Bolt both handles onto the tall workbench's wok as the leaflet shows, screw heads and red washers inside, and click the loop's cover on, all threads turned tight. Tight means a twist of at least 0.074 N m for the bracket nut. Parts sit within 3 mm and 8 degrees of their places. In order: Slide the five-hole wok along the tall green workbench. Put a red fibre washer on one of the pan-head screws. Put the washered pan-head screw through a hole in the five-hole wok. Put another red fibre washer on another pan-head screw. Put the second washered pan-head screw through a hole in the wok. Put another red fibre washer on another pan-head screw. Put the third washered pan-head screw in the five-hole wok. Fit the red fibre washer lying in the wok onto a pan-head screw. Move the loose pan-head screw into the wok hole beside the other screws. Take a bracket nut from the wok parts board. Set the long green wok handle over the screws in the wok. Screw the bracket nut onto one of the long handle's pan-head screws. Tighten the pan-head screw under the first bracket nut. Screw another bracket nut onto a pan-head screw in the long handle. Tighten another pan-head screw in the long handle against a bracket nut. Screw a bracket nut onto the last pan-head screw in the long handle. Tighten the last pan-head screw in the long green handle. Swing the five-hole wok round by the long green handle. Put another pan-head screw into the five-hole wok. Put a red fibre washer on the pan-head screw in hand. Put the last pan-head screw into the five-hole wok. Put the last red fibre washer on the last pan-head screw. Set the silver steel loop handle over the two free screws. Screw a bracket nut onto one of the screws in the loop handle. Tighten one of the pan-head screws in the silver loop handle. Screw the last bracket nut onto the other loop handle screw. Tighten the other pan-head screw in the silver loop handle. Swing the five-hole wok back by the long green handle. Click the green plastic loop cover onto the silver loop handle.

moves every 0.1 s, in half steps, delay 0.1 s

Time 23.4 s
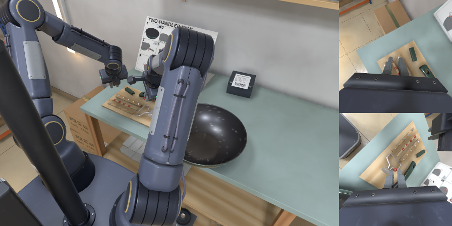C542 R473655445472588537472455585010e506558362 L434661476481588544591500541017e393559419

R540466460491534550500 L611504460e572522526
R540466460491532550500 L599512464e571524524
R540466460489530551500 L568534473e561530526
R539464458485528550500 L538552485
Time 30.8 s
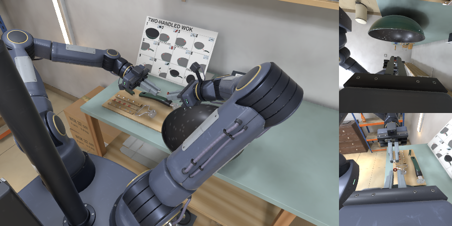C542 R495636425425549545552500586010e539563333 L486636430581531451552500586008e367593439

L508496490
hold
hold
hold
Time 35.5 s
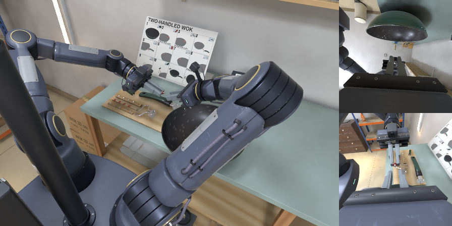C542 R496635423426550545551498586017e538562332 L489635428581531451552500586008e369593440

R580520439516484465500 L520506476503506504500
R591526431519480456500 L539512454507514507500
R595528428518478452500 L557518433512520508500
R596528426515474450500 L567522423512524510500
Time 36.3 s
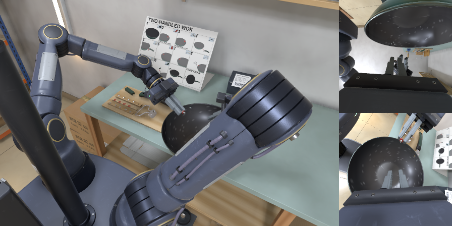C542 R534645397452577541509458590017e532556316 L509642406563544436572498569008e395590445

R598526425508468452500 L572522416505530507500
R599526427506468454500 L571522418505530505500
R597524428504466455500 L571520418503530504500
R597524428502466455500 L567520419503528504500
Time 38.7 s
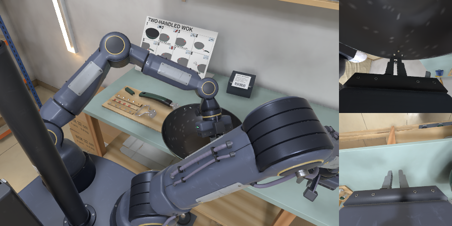C542 R600662350516595526415500552017e535559305 L539659372522578441594500534008e453587422

L491518506500498500500
L489524508
L491522508500498498500
L492516503
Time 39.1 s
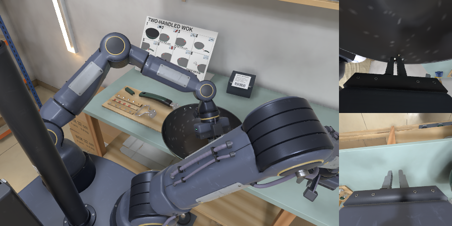C542 R600662350516595526415500552017e535559305 L538662373522578441594500535008e453588423

L496510501
hold
L498500498
hold
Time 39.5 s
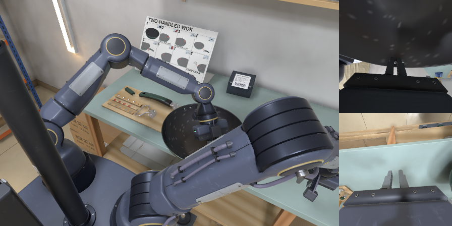C542 R600662350516595526415500552017e535559305 L537665373523578441594499535008e453590424

hold
L498498498
hold
L497498496
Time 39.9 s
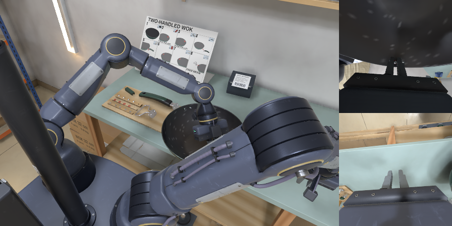C542 R600662350516595526415500552017e535559305 L537664373523578441594499535008e453589424

hold
L497500496
hold
L500500498
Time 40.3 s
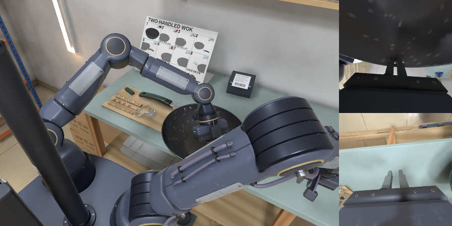C542 R600662350516595526415500552017e535559305 L537665373523578441594499535008e453589424

L500500498
hold
L498498498
L497498496
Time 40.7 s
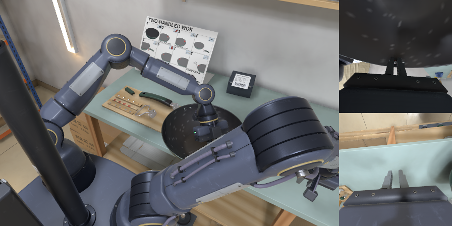C542 R600662350516595526415500552017e535559305 L538665372523578441594499535008e453590424

hold
L499500494
L501502494
L501502492
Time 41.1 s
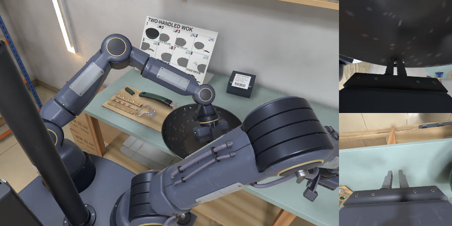C542 R600662350516595526415500552017e535559305 L538665371523578441594499535008e453590423

L499500494
hold
hold
hold
L498498498500500500505
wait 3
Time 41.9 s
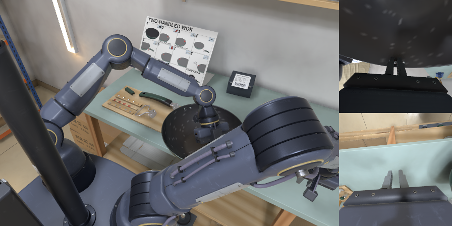C542 R600662350516595526415500552017e535559305 L538665371523578442594499535008e454590423

hold
L498500498
L496498501
L495498505
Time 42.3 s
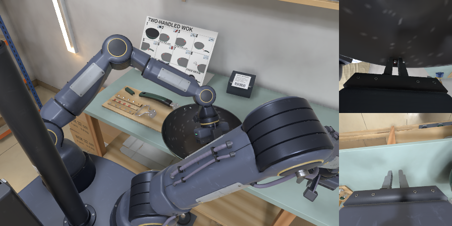C542 R600662350516595526415500552017e535559305 L538665371523578441594499535013e454590423

L494498509
L494500511
L496502509
hold
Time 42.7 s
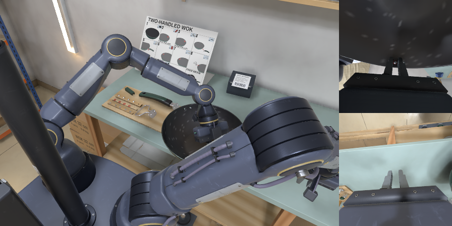C542 R600662350516595526415500552017e535559305 L537665372523578441594499535013e453590424

hold
L496498499500500500497
L496498499500500500497
hold
hold
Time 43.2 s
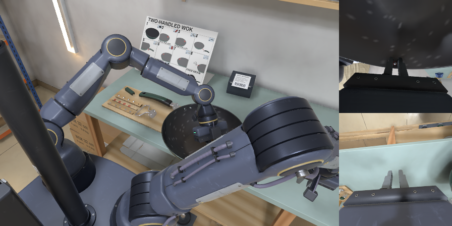C542 R600662350516595526415500552017e535559305 L537666373523578441594499535013e453590424

L498498500500500500497
hold
hold
L499500496
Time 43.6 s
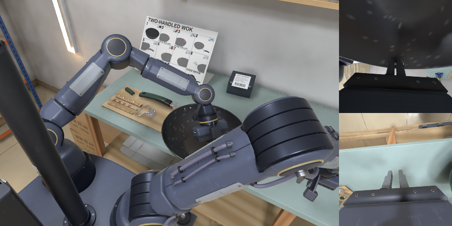C542 R600662350516595526415500552017e535559305 L537666373523578441594499535004e453590424

L499502494
L499500492
L499498494
L499496494
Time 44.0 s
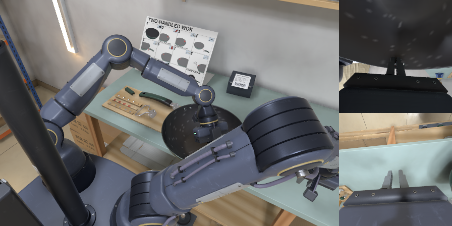C542 R600662350516595526415500552017e535559305 L538666372523578441594500535004e454590424

hold
hold
hold
L496494503
L496488509500500500512
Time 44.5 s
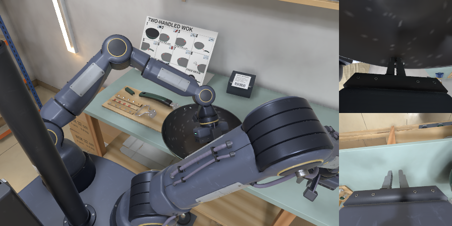C542 R600662350516595526415500552017e535559305 L538666372523578441594499535004e454590423

L491470518
R492496501 L490452522
R473488517 L486438525
R450478537 L483430529
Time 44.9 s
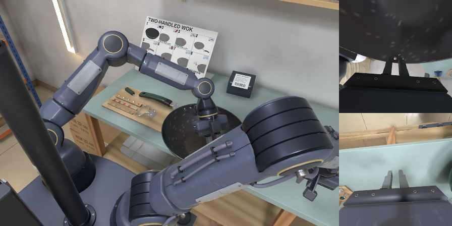C542 R599662350516595526415500552017e535559305 L537659375523578441594499535016e451588424

R429468555 L468442538504500501500
R414462564 L450460548509498504500
R407460570 L427484560514498508500
R407460570 L411500569518498509500
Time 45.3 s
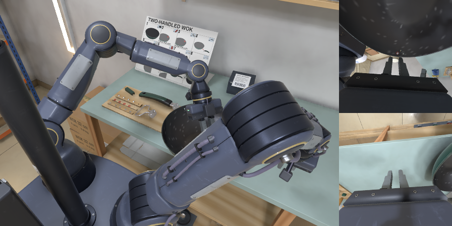C542 R585656362516595526415500552017e527554306 L529649384522581445593500536016e443580425

R407468572 L402510575520500509500
R405476572 L401510573520500511500
R405486572 L402510575520500511500
R403492572 L400510575520498511500
